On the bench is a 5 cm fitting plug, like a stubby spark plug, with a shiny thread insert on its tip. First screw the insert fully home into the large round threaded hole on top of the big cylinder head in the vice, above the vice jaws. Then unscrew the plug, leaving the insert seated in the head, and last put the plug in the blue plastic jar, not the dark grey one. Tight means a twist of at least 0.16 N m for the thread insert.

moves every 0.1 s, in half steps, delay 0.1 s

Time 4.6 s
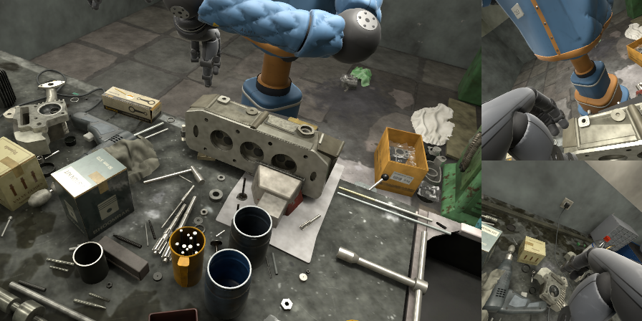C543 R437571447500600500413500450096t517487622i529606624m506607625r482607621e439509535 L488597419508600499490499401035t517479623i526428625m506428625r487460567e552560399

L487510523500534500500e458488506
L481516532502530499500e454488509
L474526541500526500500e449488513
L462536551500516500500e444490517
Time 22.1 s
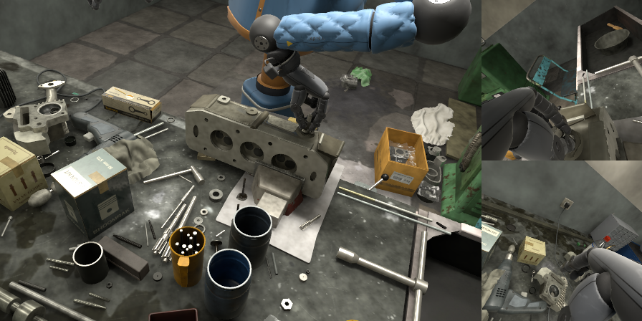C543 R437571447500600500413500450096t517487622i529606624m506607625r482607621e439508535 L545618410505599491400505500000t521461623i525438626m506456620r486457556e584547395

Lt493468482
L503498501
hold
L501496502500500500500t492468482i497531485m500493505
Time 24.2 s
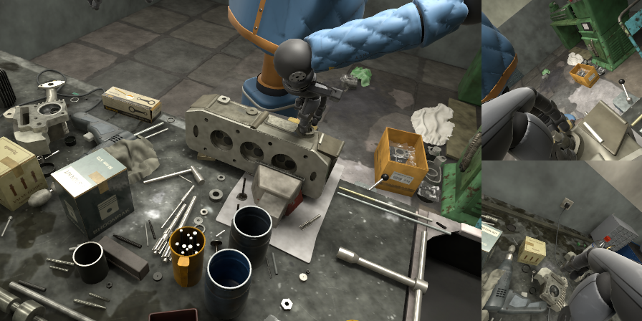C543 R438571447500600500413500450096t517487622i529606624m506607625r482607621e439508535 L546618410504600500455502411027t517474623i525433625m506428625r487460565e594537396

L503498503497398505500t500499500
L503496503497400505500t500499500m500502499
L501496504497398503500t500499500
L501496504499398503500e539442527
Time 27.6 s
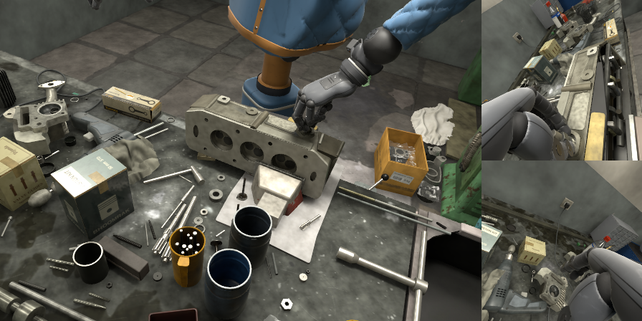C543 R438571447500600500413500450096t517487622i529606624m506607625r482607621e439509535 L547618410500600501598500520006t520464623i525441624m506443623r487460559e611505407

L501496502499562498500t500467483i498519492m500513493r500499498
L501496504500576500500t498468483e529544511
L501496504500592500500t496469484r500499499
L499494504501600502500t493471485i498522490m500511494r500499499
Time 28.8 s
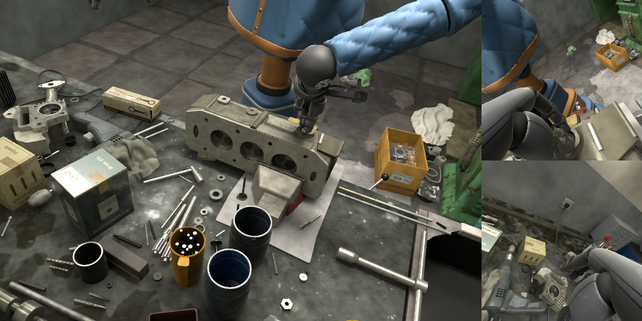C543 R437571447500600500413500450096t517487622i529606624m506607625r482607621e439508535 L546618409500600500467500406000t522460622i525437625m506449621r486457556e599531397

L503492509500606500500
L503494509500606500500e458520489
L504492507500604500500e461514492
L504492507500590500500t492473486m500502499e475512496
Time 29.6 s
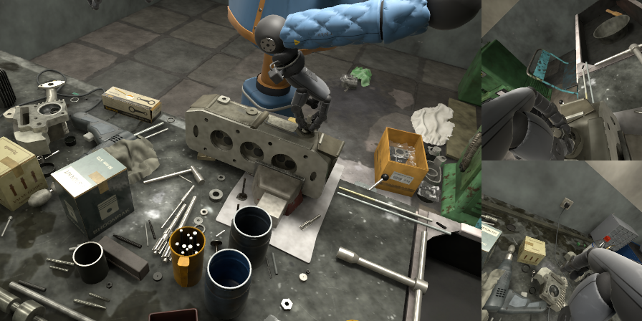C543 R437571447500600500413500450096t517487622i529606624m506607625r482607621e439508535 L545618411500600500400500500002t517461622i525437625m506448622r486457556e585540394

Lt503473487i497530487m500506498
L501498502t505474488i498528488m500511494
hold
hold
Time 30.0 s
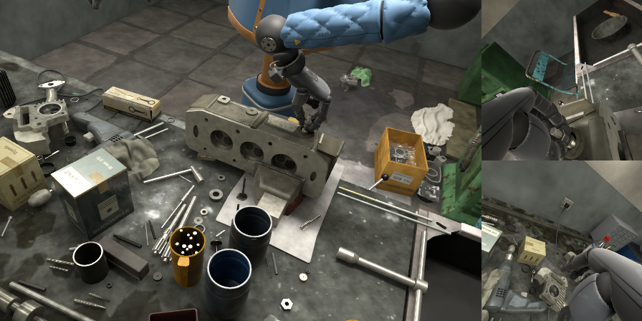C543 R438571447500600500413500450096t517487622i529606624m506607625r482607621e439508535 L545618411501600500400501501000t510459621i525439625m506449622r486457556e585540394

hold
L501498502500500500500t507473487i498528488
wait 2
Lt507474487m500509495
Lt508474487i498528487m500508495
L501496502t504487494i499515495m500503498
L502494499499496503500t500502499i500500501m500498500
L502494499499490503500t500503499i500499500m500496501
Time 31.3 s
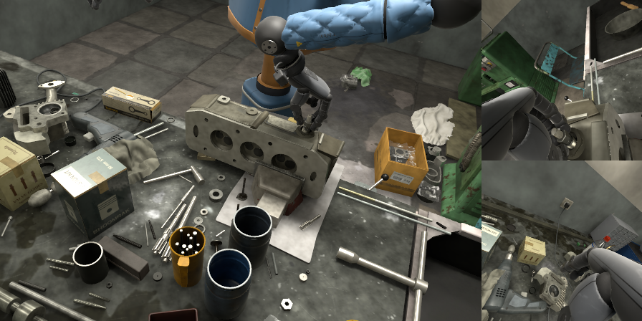C543 R437571447500600500413500450096t517487622i529606624m506607625r482607621e439509535 L545618411500600500401500485008t511465621i525435626m506446622r486457556e585539394

L504498501498414501500t504506502i500498498m500487502r500501505
L504498501500402500500t505505502m500487502r500500506
L505498503501398502500t504503502i500501500m500494502r500501506
L504498505501398502500i500502500m500500501r500501505
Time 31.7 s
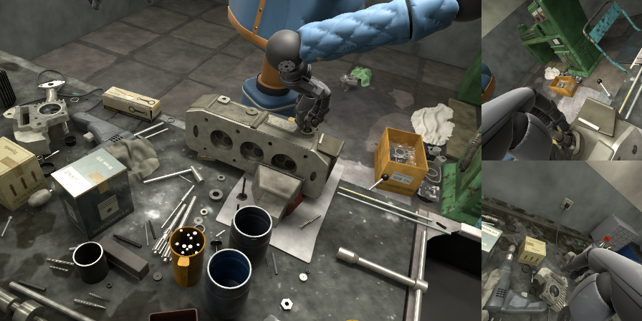C543 R438571447500600500413500450096t517487622i529606624m506607625r482607621e439509535 L546618410501600500431500428022t515471622i525433624m506433624r487458561e591536395

L502498506500398500500m500503500r500501504
L501496504500398500500r500501502
L503496503500400500500
L504498505500400500500m500501500
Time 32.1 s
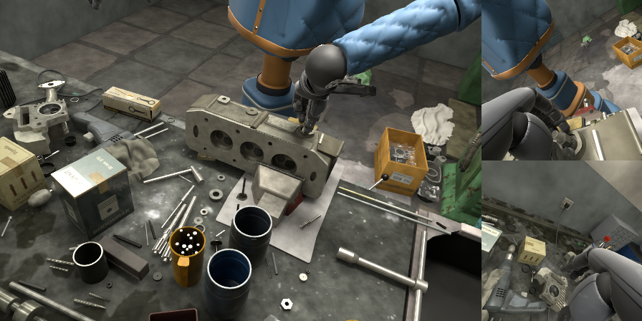C543 R437571447500600500413500450096t517487622i529606624m506607625r482607621e439508535 L546617410501600500502500400021t516472623i525435624m506434625r487460566e602529398

L502498506500398500500e551460532
L501498504499398503500
L502498506499400503500
L504496505500404500500
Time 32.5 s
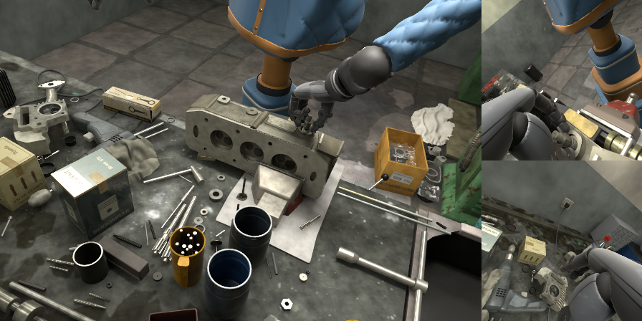C543 R438571447500600500413500450096t517487622i529606624m506607625r482607621e439509535 L546618410500600500572500431021t516472623i525435624m506435625r487460566e613519406

L502496506500412500500
L502498506498422501500
L499498504499442503500
L497496503501460502500
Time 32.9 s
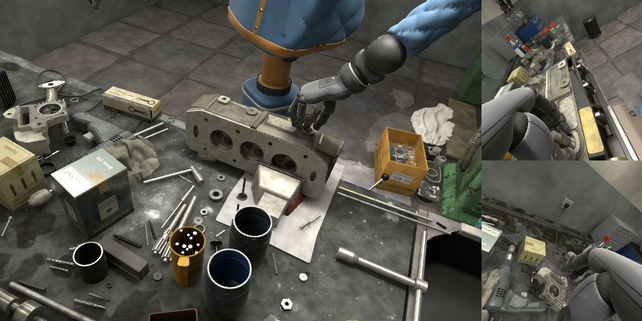C543 R438571447500600500413500450096t517487622i529606624m506607625r482607621e439509535 L547618411501600500599499488021t516472623i525435624m506435625r487460566e617509410

L499496503500468500500e461472479
L499496504498470501500
L499496504498470501500
L501498502500468500500
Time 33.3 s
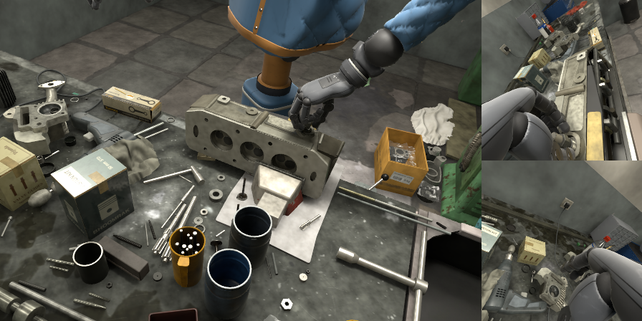C543 R437571447500600500413500450096t517487622i529606624m506607625r482607621e439509535 L546617411500600500599500513021t516472623i525435624m506435625r487460566e610503406

L501498504500458500500
L501498504500446500500
L503498503500458500500
hold
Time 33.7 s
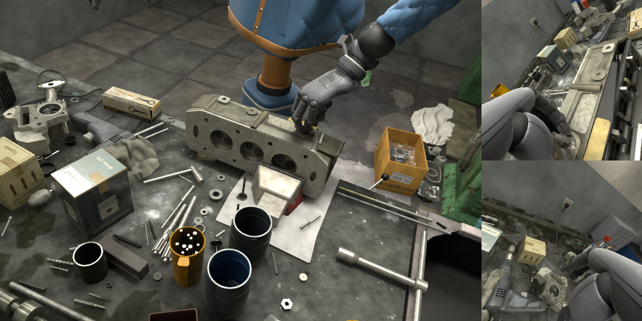C543 R438571447500600500413500450096t517487622i529606624m506607625r482607621e439509535 L546618411500600501589500546021t516472623i525435624m506435625r487460566e606504404

L501498502498498501500
hold
Lm500501500
Lt501496500i500504500m500505500
hold
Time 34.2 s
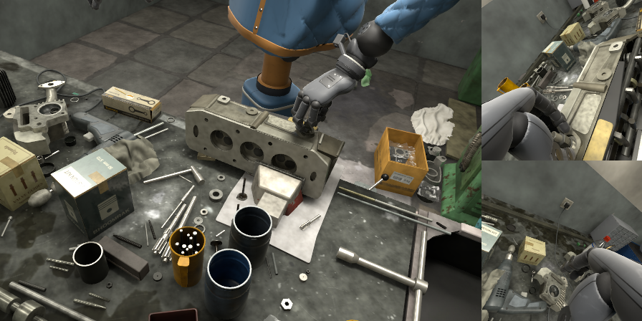C543 R437571447500600500413500450096t517487622i529606624m506607625r482607621e439509535 L546618411500600500587500549020t516472623i525435624m506435625r487460566e606505404

Lt501496500i500504500m500505500
Lt500496500i500504500m500505500
Lt500498500i500504500m500505500
Li500501500m500501499
Lt502484495i499507498m500507496r500500499
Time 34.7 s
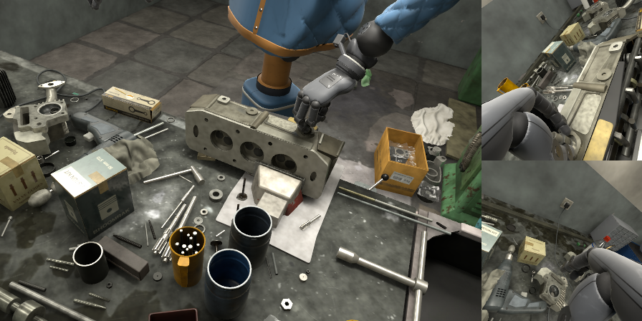C543 R437571447500600500413500450096t517487622i529606624m506607625r482607621e439509535 L546618411499600500587500549011t517468624i525440625m506442625r487460566e606505404

Lt504471487i499513494m500513492r500500497
L501496504500502500500t505464482i499518492m500517491
L501496504500506500500r500500497
L501496504500510500500i499518493m500518491r500500497
L501496504500516500500t504470486i499516494m500516492
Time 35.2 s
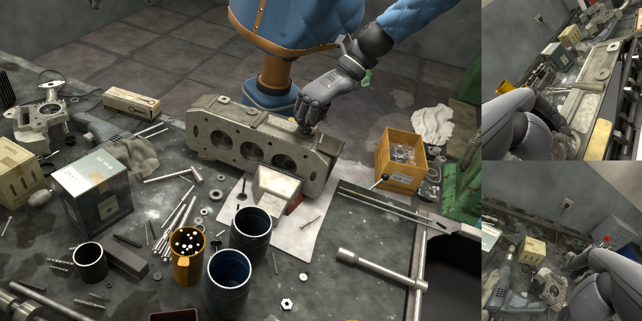C543 R438571447500600500413500450096t517487622i529606624m506607625r482607621e439509535 L547618411499600500589500546007t517465623i525441624m506443624r487460563e606504404

L499496503500530500500t502476490i499512495m500513494r500500497
L499496503502542499500i499513495r500500497e511496509
L501496504502540499500t501473488i499514494m500513493
L501496504500532500500t501469485i499516493m500514492r500499498
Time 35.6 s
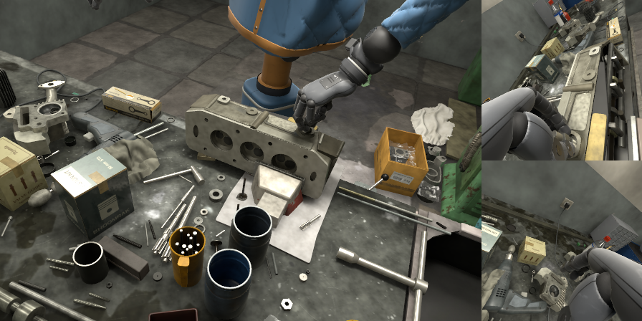C543 R438571447500600500413500450096t517487622i529606624m506607625r482607621e439508535 L547618410500600500597500523006t520465623i525441624m506444624r487460559e607503405

L502496506500526500500t500466483i499518492m500515491r500499498
L500496506500522500500i498519492
L500496506502522499500r500499499
L500496506502524499500r500499499
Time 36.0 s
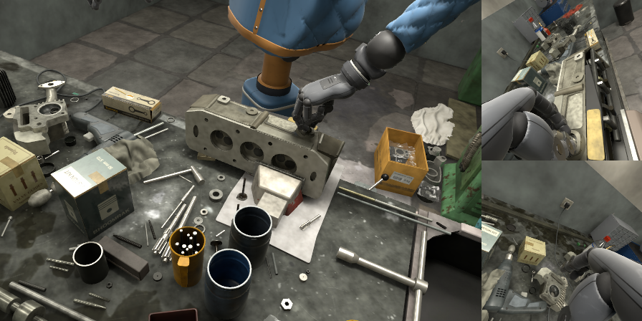C543 R437571447500600500413500450096t517487622i529606624m506607625r482607621e439509535 L547618410500600500600500504005t522464623i525440624m506445624r487459557e611504407

L501496504499524498500t497468484r500498499
L502496506499526498500
L502496506500536500500t495469484i498521491m500514492
L500496506502546499500e520542508
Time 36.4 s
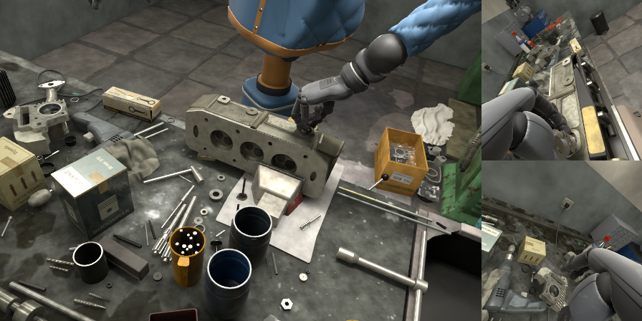C543 R437571447500600500413500450096t517487622i529606624m506607625r482607621e439508535 L547618410500600500599500485004t524463622i525439625m506445624r486457556e618510411

L500496506502550499500t492470484
L500496506502556499500
L500496506502576499500
L500496506500596500500t489470484i498522490m500512493
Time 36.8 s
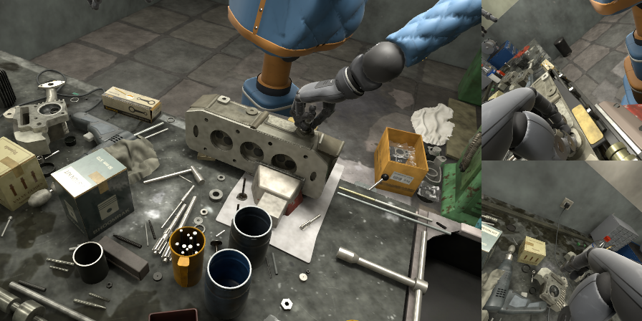C543 R437571447500600500413500450096t517487622i529606624m506607625r482607621e439508535 L547618410500600500585500447003t525462622i525439625m506447623r486457556e620518411

L499496504500604500500
L499494504501604497500
L501494504501604497500t488470484
L502496506500604500500
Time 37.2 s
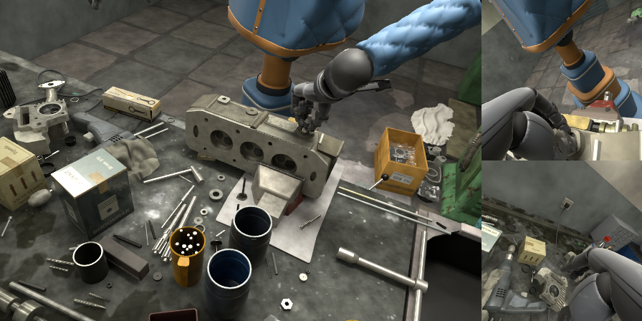C543 R437571447500600500413500450096t517487622i529606624m506607625r482607621e439508535 L546618410500600500523500403003t525462622i525439625m506446623r486457556e609525402

L502496506500604500500t487470484
L501496504499604498500
L501496504499604498500t486470483
L501496504499604498500
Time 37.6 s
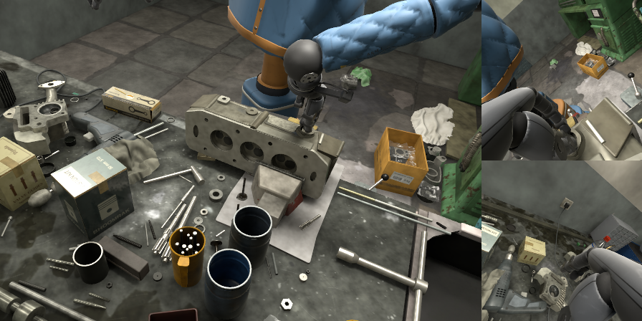C543 R437571447500600500413500450096t517487622i529606624m506607625r482607621e439508535 L546618410499600500447500416003t525462622i525439625m506446623r486457556e596532396

L501496504497604499500e449512486
L503496503497600499500t492470485i498523490m500510495
L499494496498586501500t514472487i498520492m500514493
L494494494498568501500t515475488m500516492
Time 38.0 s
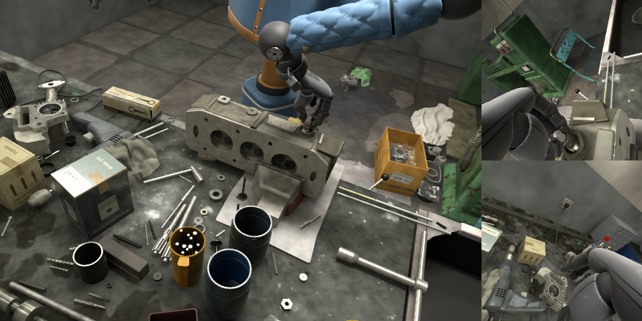C543 R438571447500600500413500450096t517487622i529606624m506607625r482607621e439508535 L547618411501600500403501477000t505454618i524442624m506445624r486457556e586535393

L491496497499538503500m500519490
hold
L490498495499500503500t513477488i498519492
hold
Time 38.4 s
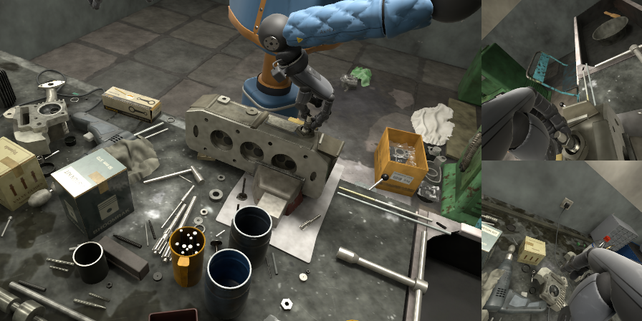C543 R438571447500600500413500450096t517487622i529606624m506607625r482607621e439509535 L547618411501600500400501502000t508453618i524443624m506444625r486457556e584537393

L490496495t511478489i498518492
L490494495t508487495i499512495m500512493r500501502
L490490495t509506503i500500499m500499498r500501505
L490480495t508518505i501491500m500490500r500504508
L491472497t508521505i501490500m500490500r500502507
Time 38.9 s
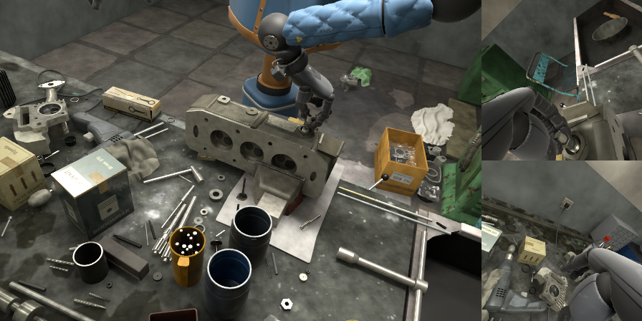C543 R438571447500600500413500450096t517487622i529606624m506607625r482607621e439509535 L547617411501600501400501502000t508454619i525441624m506442624r487458559e584537393

L494466496t509522504i501492500r500501506
L503468501t506511501
L504474505t502503500i500499500
L502482506t500498500i500501500
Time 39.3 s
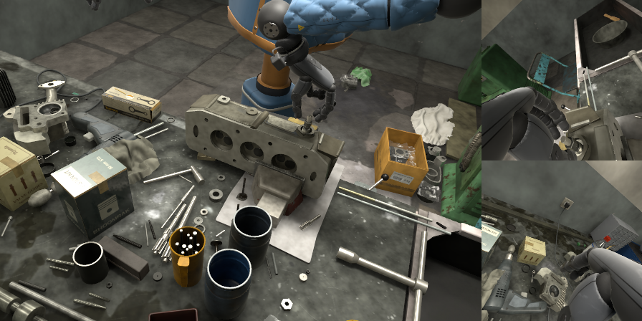C543 R437571447500600500413500450096t517487622i529606624m506607625r482607621e439509535 L546610410500600500400500501028t518476624i525432624m506434625r487460566e586534393

Lt499497500
hold
R499498503
hold
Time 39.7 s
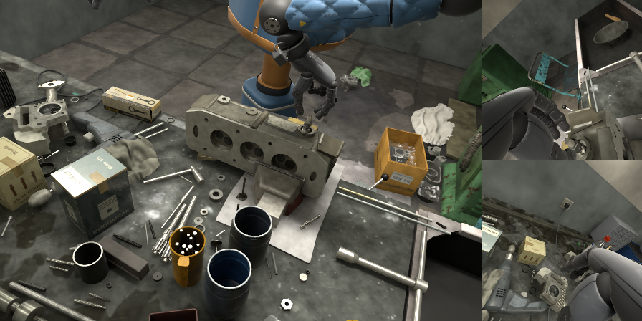C543 R437571447500600500413500450096t517487622i529606624m506607625r482607621e439508535 L546609410500600500400500501024t517474624i525433624m506433625r487460566e586534393

L501496504500498500500
L501496504500484500500
L503498501500464500500
L503498501500434500500
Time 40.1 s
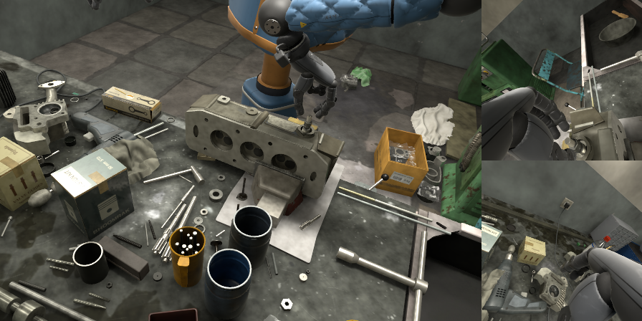C543 R437571447500600500413500450096t517487622i529606624m506607625r482607621e439508535 L546609410500600500400500492024t517474624i525433624m506433625r487460566e587534393

L503496501498406501500
L503496503500396500500
L501496504500396500500
L501496504500396500500
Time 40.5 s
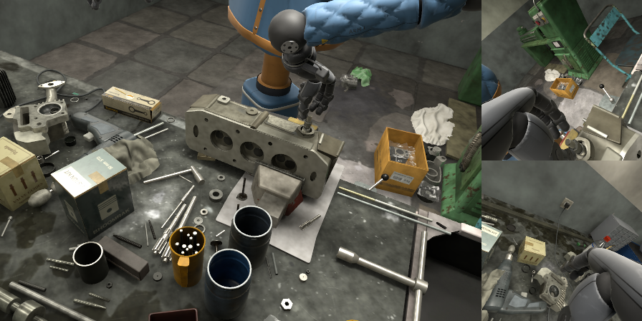C543 R437571447500600500413500450096t517487622i529606624m506607625r482607621e439508535 L546609410501600500430500429024t517474624i525433624m506433625r487460566e593532395

L503496503501396502500
L503496503500396500500
L503496501498396501500e567478537
L503498503498396501500
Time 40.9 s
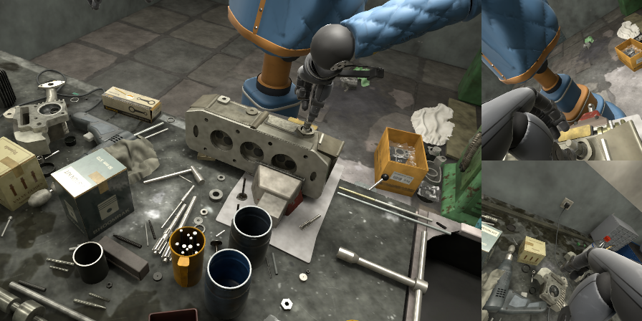C543 R437571447500600500413500450096t517487622i529606624m506607625r482607621e439508535 L546609410501600500504500400024t517474624i525433624m506433625r487460566e605526400

L502498506501396502500
L502496506501396502500e567472556
L504496505500398500500
L502496506498412501500
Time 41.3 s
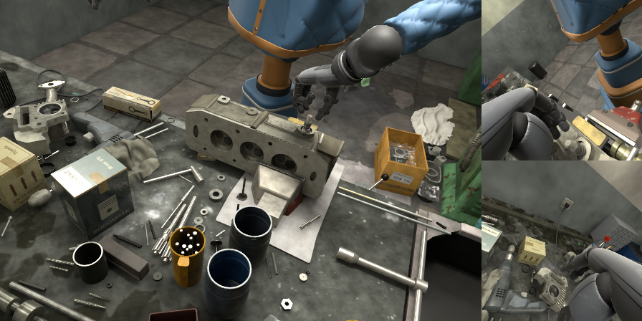C543 R437571447500600500413500450096t517487622i529606624m506607625r482607621e439509535 L546609410501600501576500434024t517473624i525433624m506433625r487460566e621520411

L502498506498426501500
L499498504500434500500
L499498503501450502500
L499496503499468503500
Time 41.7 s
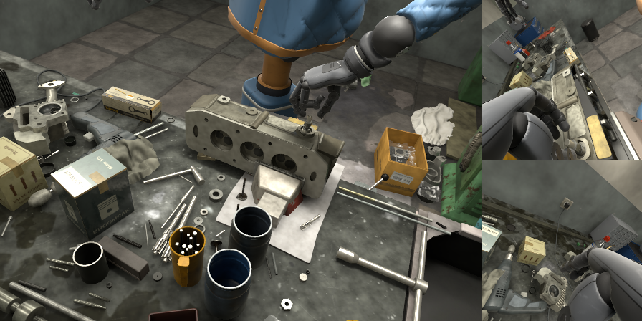C543 R437571447500600500413500450096t517487622i529606624m506607625r482607621e439509535 L547609410501600501599499485024t517473624i525433624m506433625r487460566e626512418

L499496504498476501500e489476493
L500496506500478500500
L500496506503476501500
L501498504500476500500e530538526
